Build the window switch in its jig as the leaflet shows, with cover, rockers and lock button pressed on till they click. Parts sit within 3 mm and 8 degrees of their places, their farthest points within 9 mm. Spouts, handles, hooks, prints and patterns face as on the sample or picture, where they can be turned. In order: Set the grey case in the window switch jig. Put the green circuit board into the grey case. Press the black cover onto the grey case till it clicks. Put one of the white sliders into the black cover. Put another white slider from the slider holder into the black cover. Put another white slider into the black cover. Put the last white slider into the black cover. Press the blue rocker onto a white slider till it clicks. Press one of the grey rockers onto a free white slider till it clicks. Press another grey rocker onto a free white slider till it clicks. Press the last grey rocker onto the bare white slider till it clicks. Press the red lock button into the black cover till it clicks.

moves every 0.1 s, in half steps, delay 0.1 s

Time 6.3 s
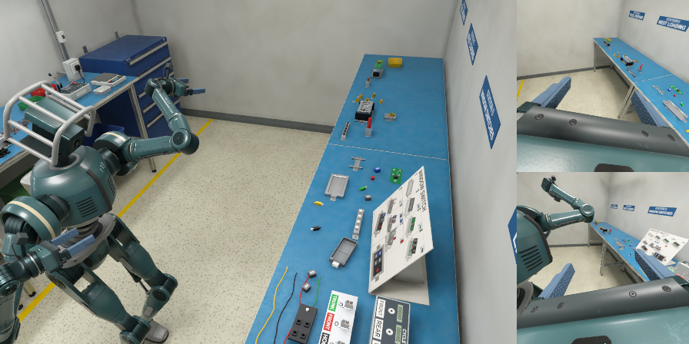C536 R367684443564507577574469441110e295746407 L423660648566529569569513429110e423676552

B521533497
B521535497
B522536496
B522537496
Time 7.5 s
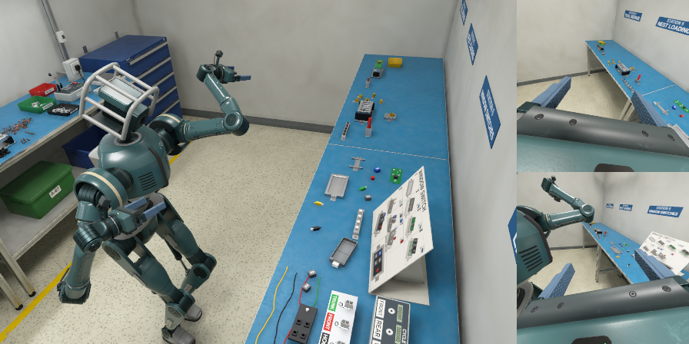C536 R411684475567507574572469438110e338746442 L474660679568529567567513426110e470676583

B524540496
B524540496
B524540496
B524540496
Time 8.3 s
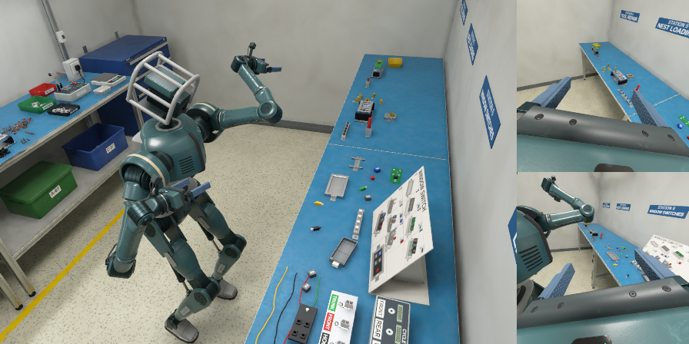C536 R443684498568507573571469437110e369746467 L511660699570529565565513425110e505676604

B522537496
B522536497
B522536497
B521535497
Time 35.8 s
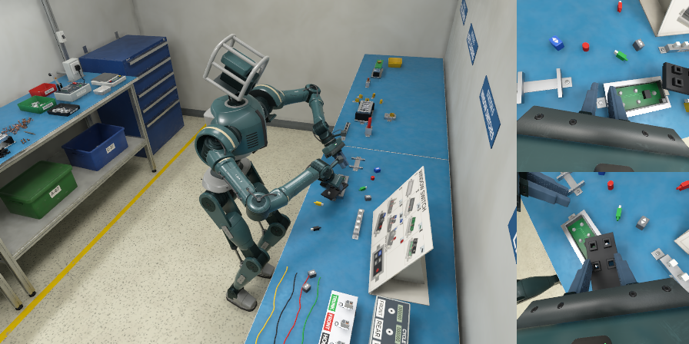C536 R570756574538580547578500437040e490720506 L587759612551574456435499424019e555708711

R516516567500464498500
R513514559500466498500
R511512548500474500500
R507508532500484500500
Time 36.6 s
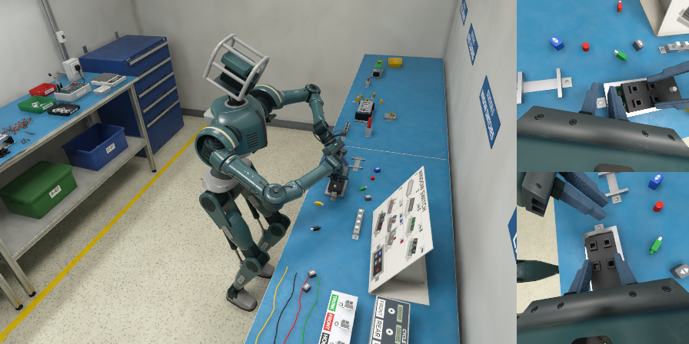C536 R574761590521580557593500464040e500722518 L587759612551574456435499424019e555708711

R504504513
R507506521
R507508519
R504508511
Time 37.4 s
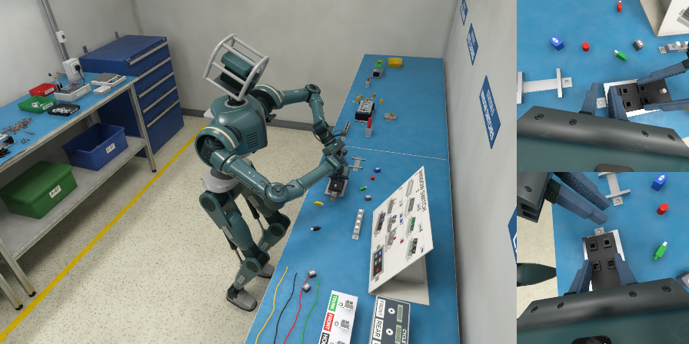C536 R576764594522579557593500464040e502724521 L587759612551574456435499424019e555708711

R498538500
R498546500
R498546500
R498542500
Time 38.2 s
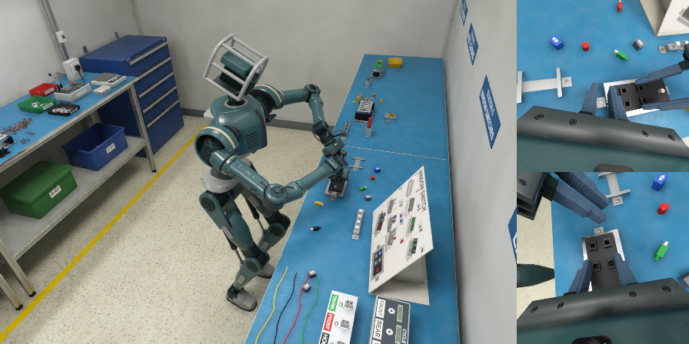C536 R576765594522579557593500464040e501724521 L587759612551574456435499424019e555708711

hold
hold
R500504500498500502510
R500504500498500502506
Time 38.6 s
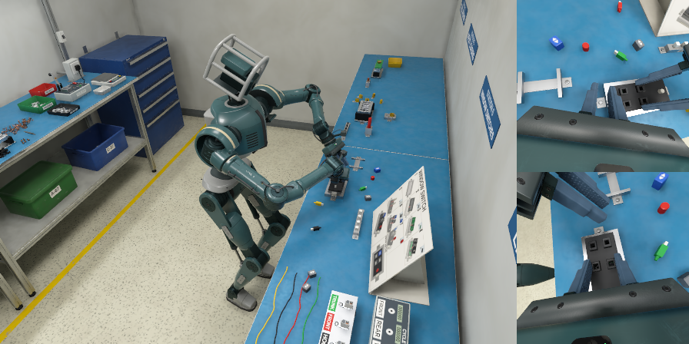C536 R576764594522579557593500464044e502724521 L587759612551574456435499424019e555708711

R498502500
R498498500
R500480500
R497460495500502500500
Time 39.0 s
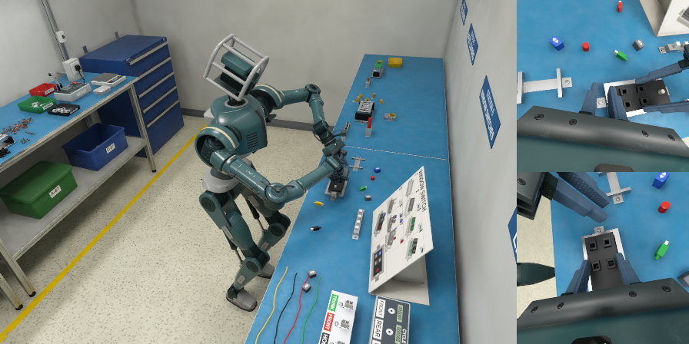C536 R575763594521580556593500464046e502723521 L587759612551574456435499424019e555708711

R479454466500514500500
R460456435500526500500 L499500496
R450464421500532500500 L499492469500496500500
R448474419500534500500 L501482441500490500500
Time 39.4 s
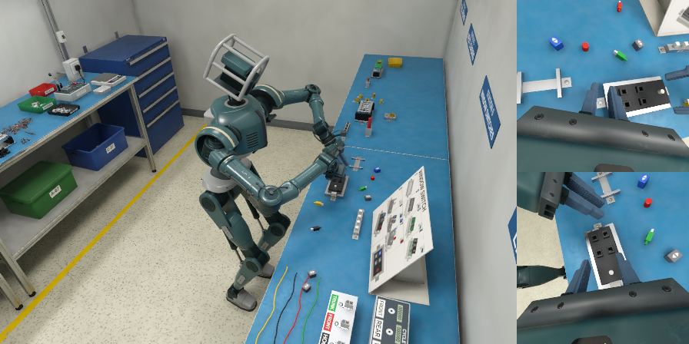C536 R568753583531580552586499449046e493719508 L587759610551574456436499423019e557709709

R447484415502534500500 L503482419500486500500
R445492414502532500500e411486437 L501486407500486500500
R445496414500532500500 L500492401500486500500
R445498414500532500500 L500496399500486498500e532516377
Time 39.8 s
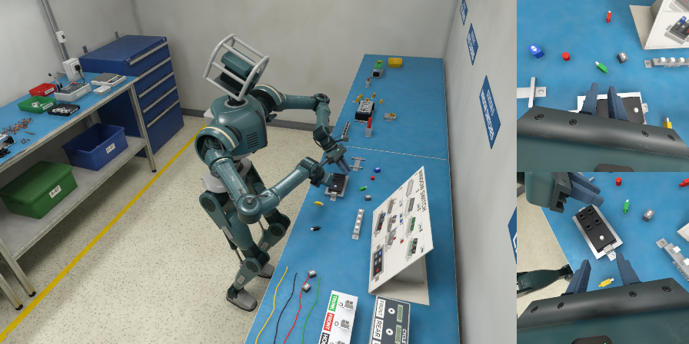C536 R556750564544579543570499429046e473716494 L587756590555574462444499417019e567715686

R445500412500532500500 L500500399500486498500
R445500412500532500500 L500502399500486500500
R445504414500532502500 L500506401500486500500
R445508414500532502500 L500508401500486500500
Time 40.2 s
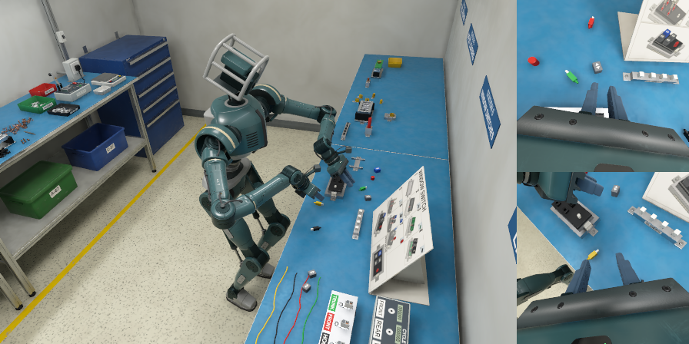C536 R543751545554579530550499413046e451712487 L587756568560574469454500411019e569718659

R445514414500534500500 L500516401500486500500
R446520417500532500500 L499520405498486500500e475500393
R456520430500526500500 L498522423498488500500e478484411
R468516448500520500500 L501518443500492500500e481482438
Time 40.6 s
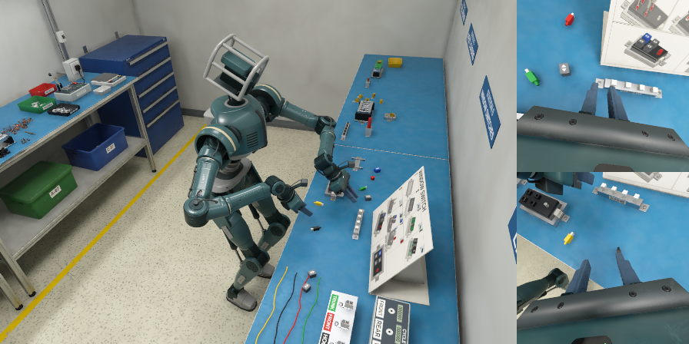C536 R531754527559579517529499404046e430707487 L586760548563574475464499407019e564718636

R482510473 L503510470
hold
hold
hold
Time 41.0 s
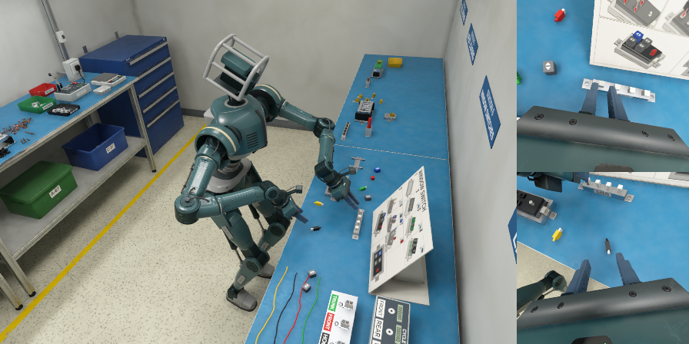C536 R529755524560579515524499403046e427705487 L586761544563574476465499406019e562717632

hold
hold
L513510496
L526516492
L526520492
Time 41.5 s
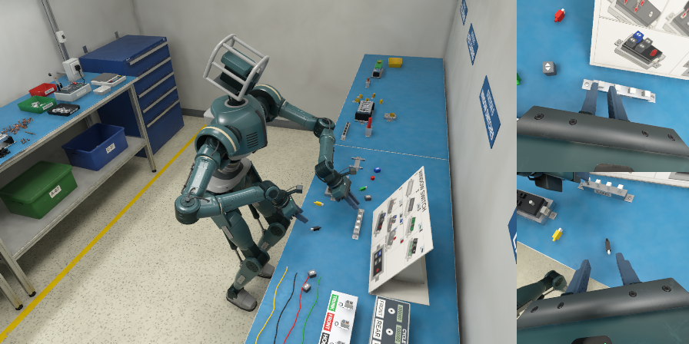C536 R529755524560579515525499403046e427705487 L588763543563574476465499406019e562717631

L517518495
L509514495
L505508497e501490494
L502504498
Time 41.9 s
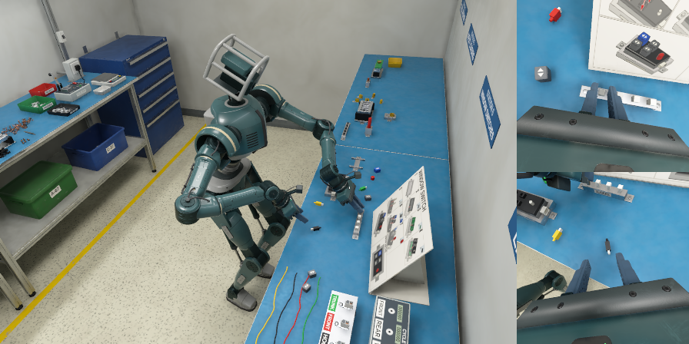C536 R529755524560579515525499403046e427705487 L592766542563574476465499406019e561717630

hold
hold
hold
L500500500500498500489
hold
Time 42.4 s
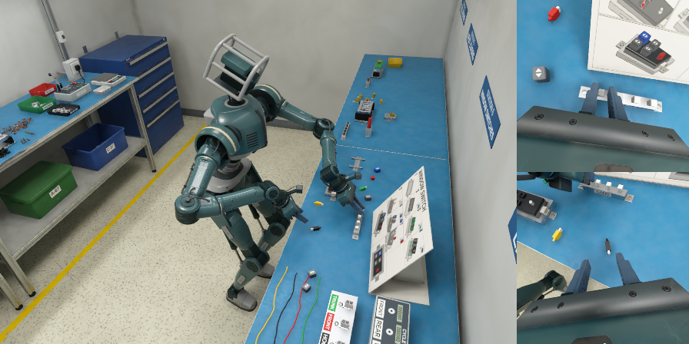C536 R529755524560579515525499403046e427705487 L592766542563574476465499406017e561717630

hold
L500500500
L500486500
L500462500
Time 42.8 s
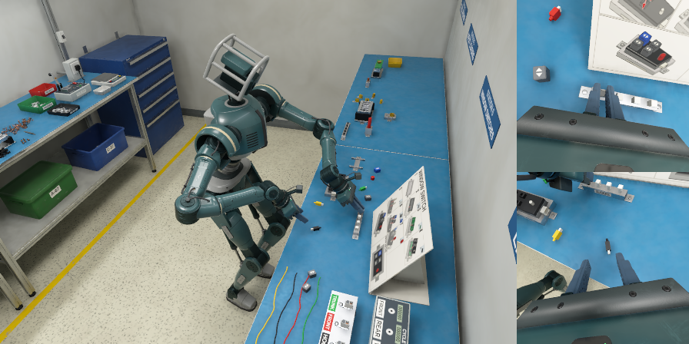C536 R529755524560579515525499403046e427705487 L592765542563574476466499406011e561716630

L495444519
L485440556
L478448586
L474464597
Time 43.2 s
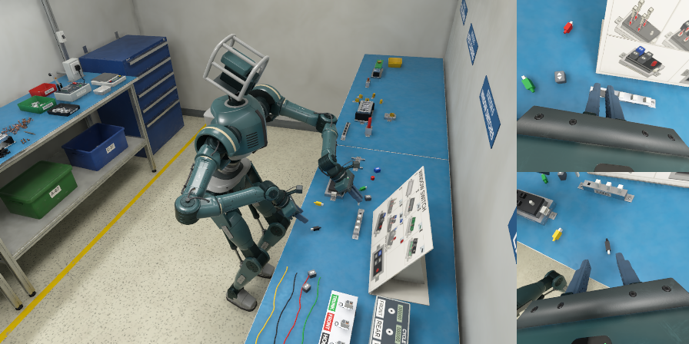C536 R529755524560579515525499403046e427705487 L589753553563574476465499406011e567711640

L472478601502500500500
L471486605
L471494607
L473500607
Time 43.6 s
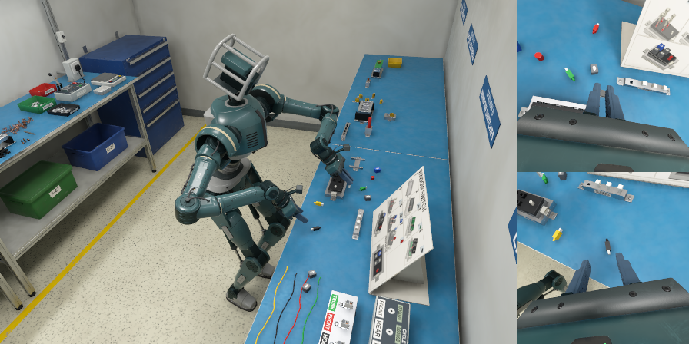C536 R529755524560579515525499403046e427705487 L583749575563574476465499406011e571711660

L473504607
L471510605e491494596
L473516593
L478518573
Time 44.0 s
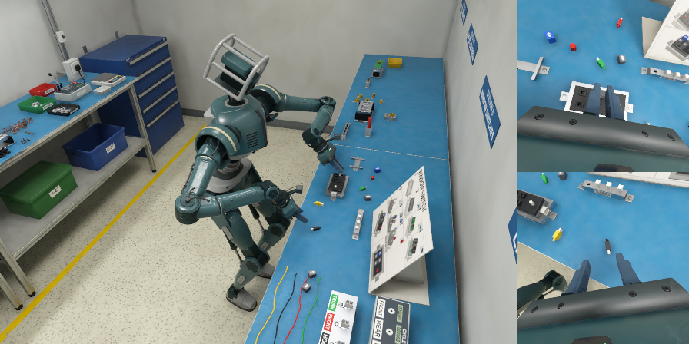C536 R529755524560579515525499403046e427705487 L577751597563574476465499406011e569710681

L486514548
L495506521
L499502504500500500500
hold
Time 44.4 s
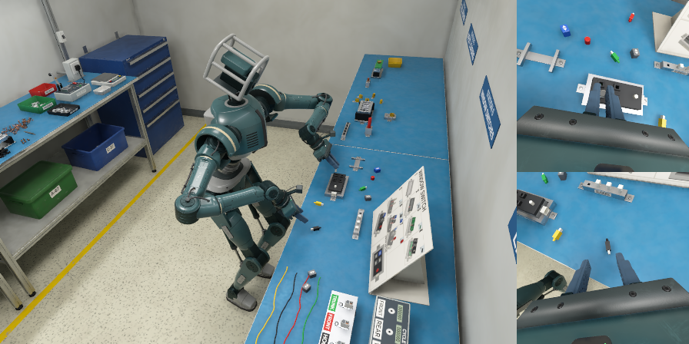C536 R529755524560579515525499403046e427705487 L576752604563574476465500406011e568711687

hold
L502512500
L504522501
L504522501
L502518500
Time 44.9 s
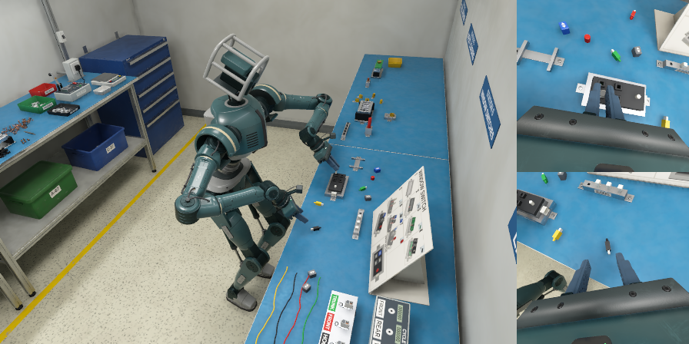C536 R529755524560579515525499403046e427705487 L576756604563574476465500406011e567712688

L500522500
L500526500
L502522500
L500516500
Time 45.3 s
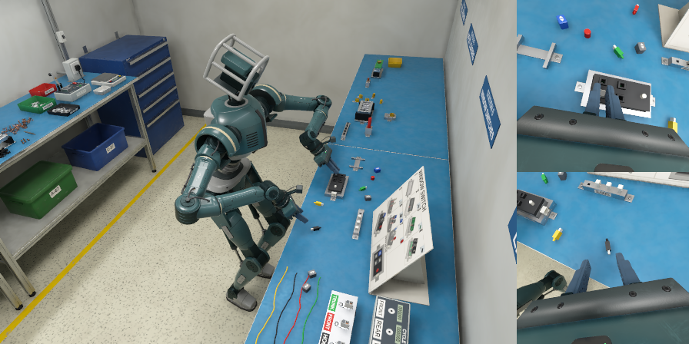C536 R529755524560579515525499403046e427705487 L576761604563574476465499406011e566715688

L500510500
hold
hold
L500502500500500500510
L500500500500500500509
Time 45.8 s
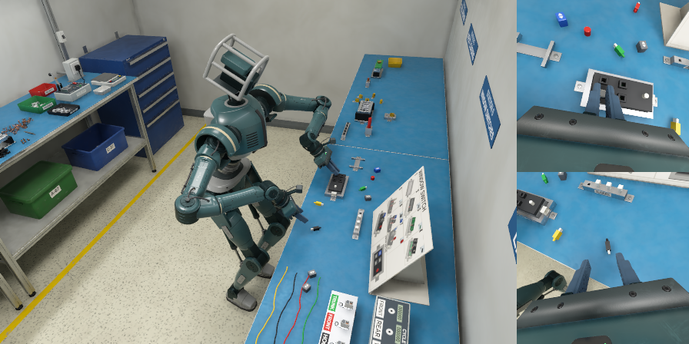C536 R529755524560579515525499403046e427705487 L576762604563574476465499406011e566715688

hold
L500492498
L500476500
L501462494
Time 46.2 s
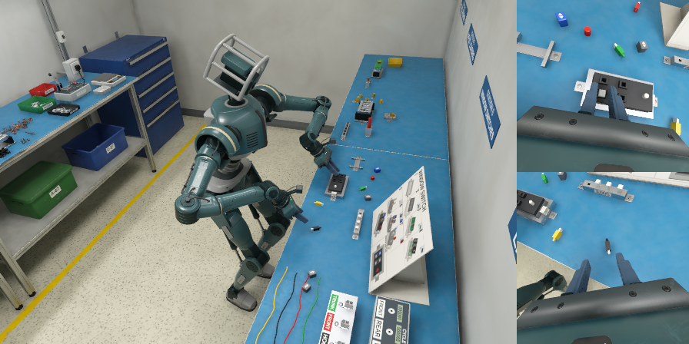C536 R529755524560579515525499403046e427705487 L576761604563574476465499406020e566714688

L504464460e519482458
L508474424
L511484407
L511494405
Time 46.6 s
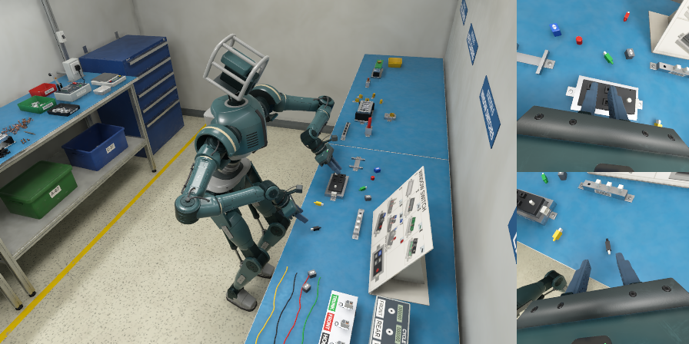C536 R529755524560579515525499403046e427705487 L578754592563574476465499406020e570712673

L511500405
L511504405
L511506405
L511508407
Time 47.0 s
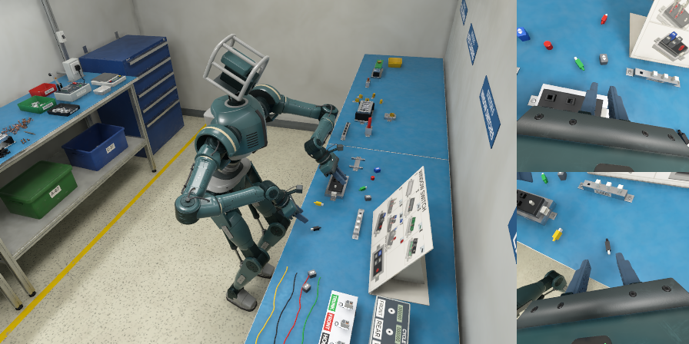C536 R529755524560579515524499403046e427705487 L580754571563574477466500406020e570714653

L511510407e483496416
L513514407
L513520407
L510526410
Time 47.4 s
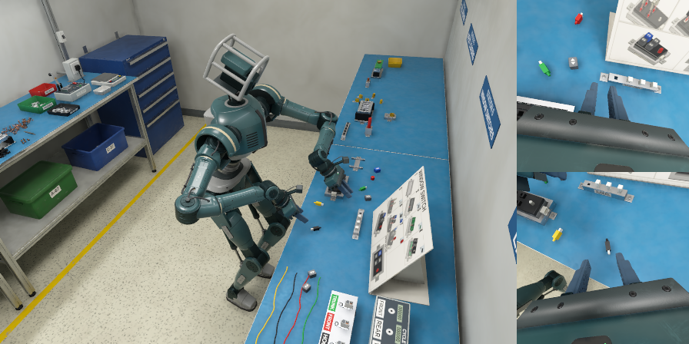C536 R529755524560579515525499403046e427705487 L582756551563574477466500406020e564714634

L507526428
L508524447
L521526467
L531528483e491498482
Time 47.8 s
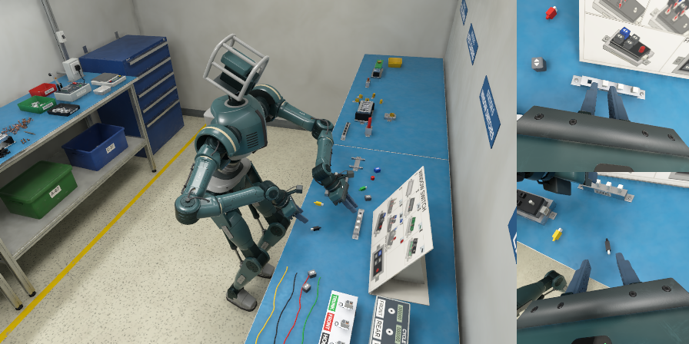C536 R529755524560579515525499403046e427705487 L584762536563574476465500406020e558715623

L528524492e497492491
L517516497e500492498
hold
hold
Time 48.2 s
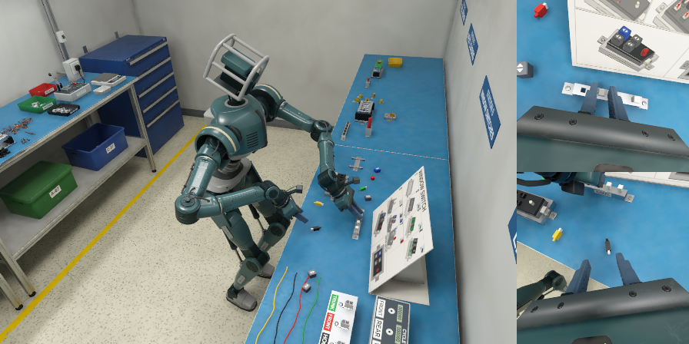C536 R529755524560579515525499403046e427705487 L589766534563574476465500406020e557714622

L500500500
hold
L500500500500500500488
hold
hold
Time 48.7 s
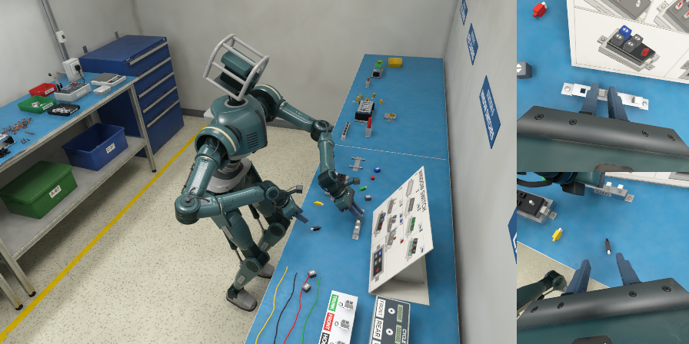C536 R529755524560579515525499403046e427705487 L589766534563574476465499406012e557714622

hold
L500496500
L500476500500500500497
L499452506500500500497
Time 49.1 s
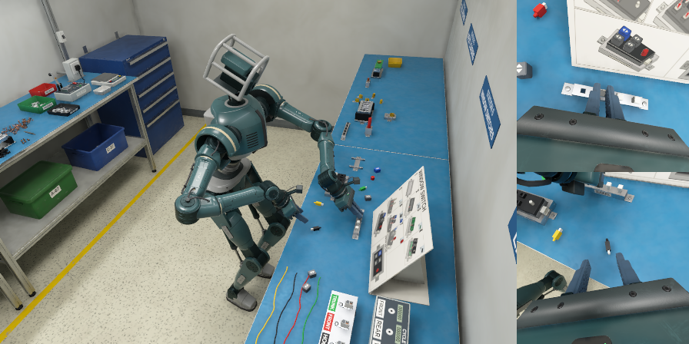C536 R529755524560579515525499403046e427705487 L589764534563574476465499406011e558713622

L497442534500500500504
L494446566
L491458584
L489470591
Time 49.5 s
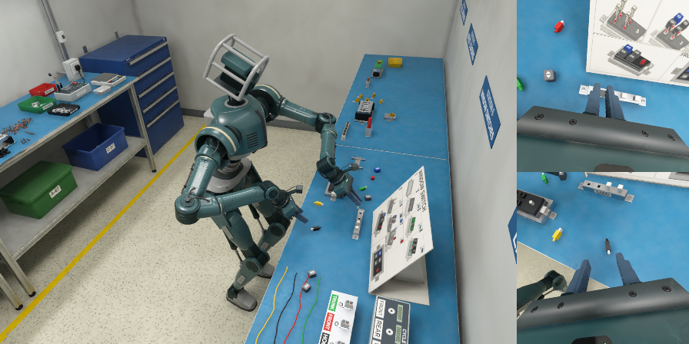C536 R529755524560579515525499403046e427705487 L587753546563573476465499406011e565708634

L491480594
L491488596
L489494597
L488498599
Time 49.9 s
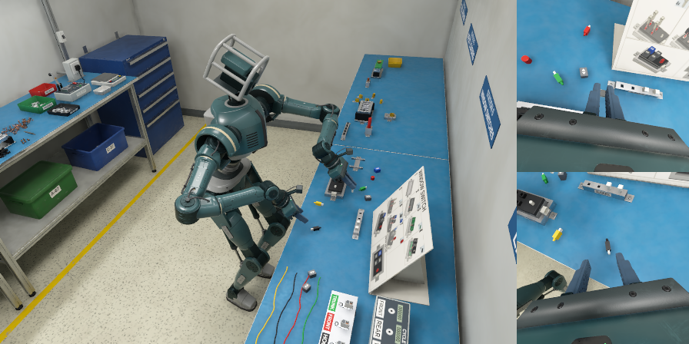C536 R529755524560579515525499403046e427705487 L585749567563573476465499406011e571707653

L488500599e508490592
L489504597e501492593
L489510595
L489516593
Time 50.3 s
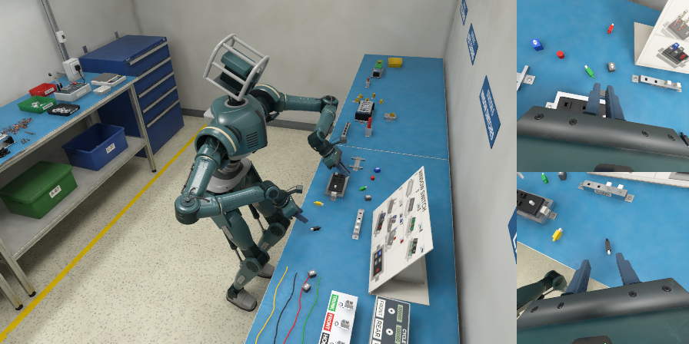C536 R529755524560579515525499403046e427705487 L583750588563573476465499406011e571706674

L492516578
L493514556
L495510530
hold
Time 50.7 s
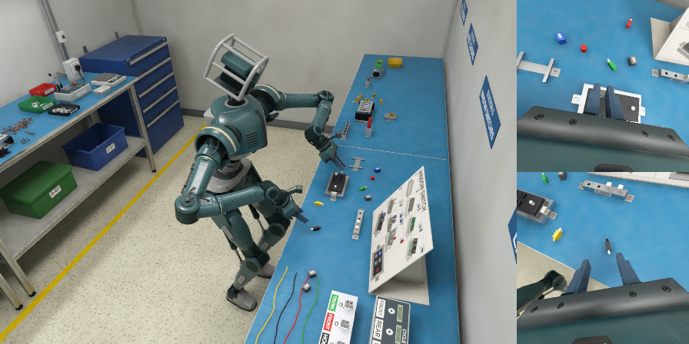C536 R529755524560579515525499403046e427705487 L582753601563573476465499406011e569707686

hold
hold
L502510500
L504520503
L504522503
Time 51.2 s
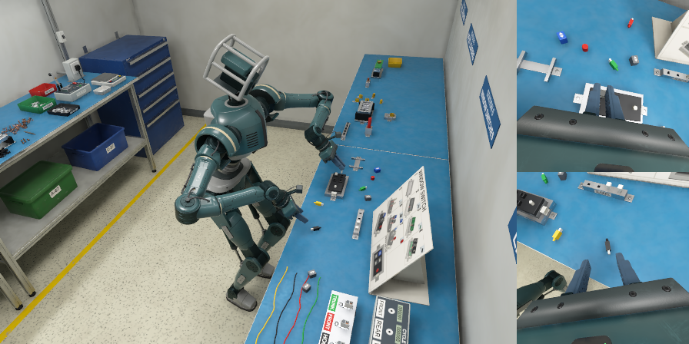C536 R529755524560579515525499403046e427705487 L582754601563574476465499406011e568708687

L502518500
L500522500
L500528500
L500524500
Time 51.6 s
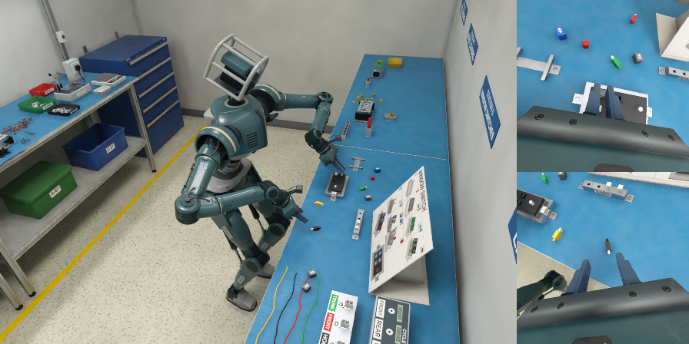C536 R529755524560579515525499403046e427705487 L582759601564573476465499406011e568710687

L500516500
L500508500
hold
hold
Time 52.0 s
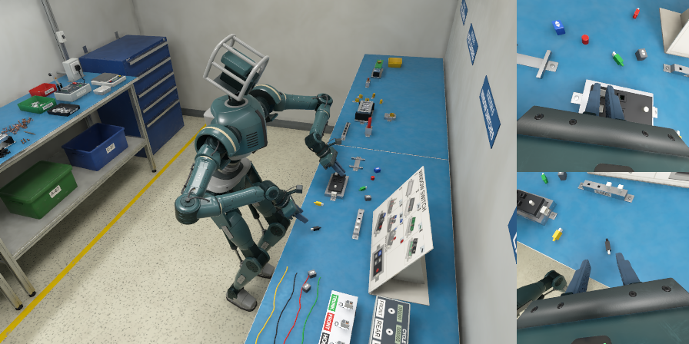C536 R529755524560579515525499403046e427705487 L583762601564573476465499406011e568711687

R524496502500508498473 L500502500500500500510
R550492504501518496500 L500500500500500500509e502492498
R566494506501522496500 L500498500
R572498507501524496500 L500492500
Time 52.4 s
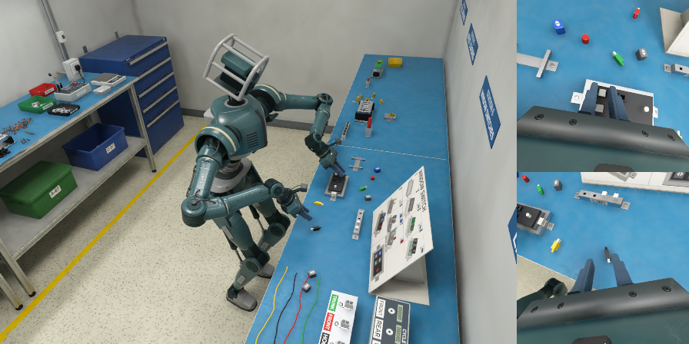C536 R538754524563577508514499401023e436710487 L583762601564573476465499406020e568710686

R576500506499524494500e582534507 L500478500
R578504506499526494500e585532514 L502456502500502500500
R578508506499526494500 L506428511500512500500
R578510506499526494500 L512408524500520500500
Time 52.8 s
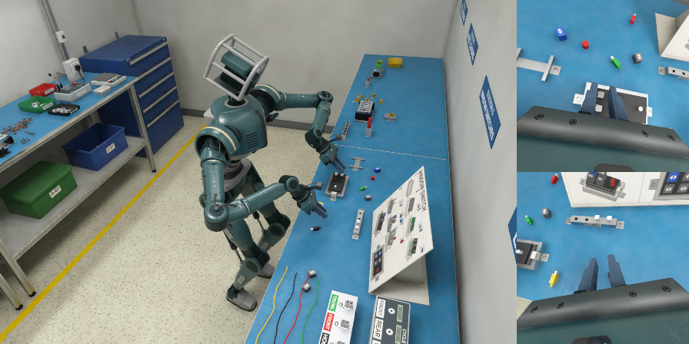C536 R555755526567574495495499400019e454718489 L583752602563573474462499408020e568705690

R576512506499526494500 L520408542500524500500
R576514506499526494500 L530418555500526500500
R572518507499524494500 L537440571500526500500
R566520506499522494500 L540460581500526500500
